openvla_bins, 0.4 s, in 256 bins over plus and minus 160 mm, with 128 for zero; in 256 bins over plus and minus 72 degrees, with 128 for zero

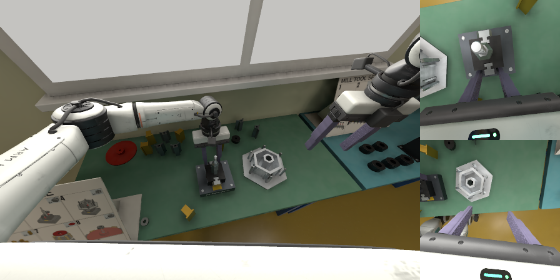R 347 15 412, 0 61 79, 100 2 -1, 94. L 9 94 604, 4 74 67, -98 16 -12, 44. Base. Head 1 52. Camera 601, 0 -62 -79

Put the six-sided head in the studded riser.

82 144 199 128 130 130 104 127 121 122 128 128 128 88 128 128 128 128 128
